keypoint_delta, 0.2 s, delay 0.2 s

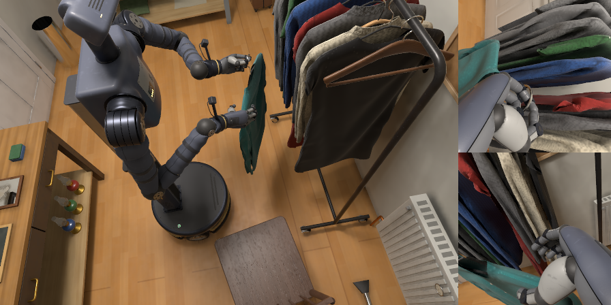R -62 1020 759, 16 53 83, 98 0 -19, 64, tips 15 7 124, 21 86 125, 4 86 125, -13 87 122, -27 89 109. L -13 906 908, 98 -5 -19, -19 -50 -84, 0, tips 17 -40 104, 19 -50 107, 7 -45 63, -10 -43 57, -22 -42 51. Camera 2151, -10 88 47, 99 12 0

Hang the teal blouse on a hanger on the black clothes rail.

R494505522527509492497503492t500505500i500495500m500495500r500495500l500495500 L500499500500500499500500499t500503501i500498501m499500502r500501501l501500501
